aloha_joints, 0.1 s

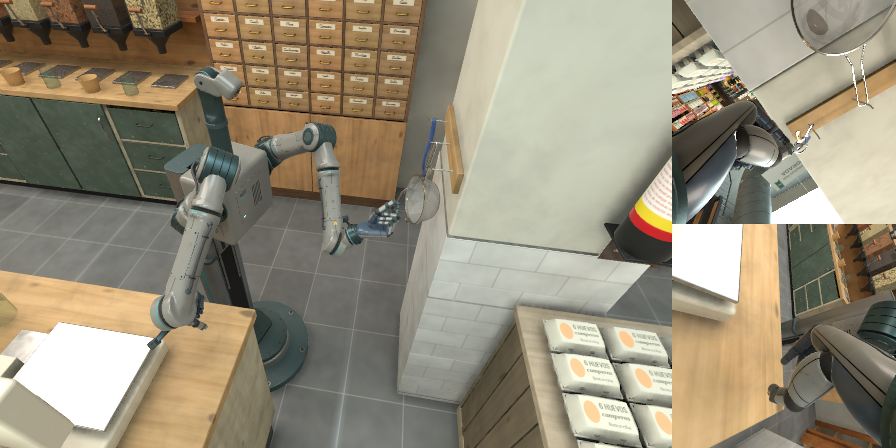R joints 149 -4 -63 122 51 -102 152, 220 -412 1005, 22 26 -94, -90 42 -10, 17, tips 15 22 122, 15 72 123, 6 37 87, -8 32 78, -18 32 70. L joints 127 -7 36 94 -27 140 93, 602 58 1208, 26 30 92, -90 -27 35, 0, tips 17 -49 122, 16 -61 122, 6 -36 76, -8 -29 64, -17 -31 57. Torso joints 792. Camera 784 -766 1897, -29 67 -68, 91 42 2
[2.224, -0.116, 0.633, 1.642, -0.470, 2.447, 1.620, 0.00, 0.017, -0.049, 0.122, 0.016, -0.061, 0.122, 0.006, -0.036, 0.076, -0.008, -0.029, 0.064, -0.017, -0.031, 0.057, 2.605, -0.068, -1.099, 2.131, 0.887, -1.779, 2.660, 0.18, 0.015, 0.022, 0.122, 0.015, 0.072, 0.123, 0.006, 0.037, 0.087, -0.008, 0.032, 0.078, -0.018, 0.032, 0.070, 0.792]

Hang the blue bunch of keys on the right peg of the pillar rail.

[2.188, -0.134, 0.624, 1.492, -0.432, 2.501, 1.600, 0.00, 0.015, -0.062, 0.116, 0.018, -0.049, 0.119, 0.006, -0.035, 0.074, -0.009, -0.029, 0.064, -0.017, -0.031, 0.057, 2.604, -0.067, -1.099, 2.131, 0.887, -1.780, 2.660, 0.19, 0.015, 0.022, 0.122, 0.015, 0.072, 0.123, 0.006, 0.037, 0.086, -0.008, 0.032, 0.078, -0.018, 0.032, 0.070, 0.792]
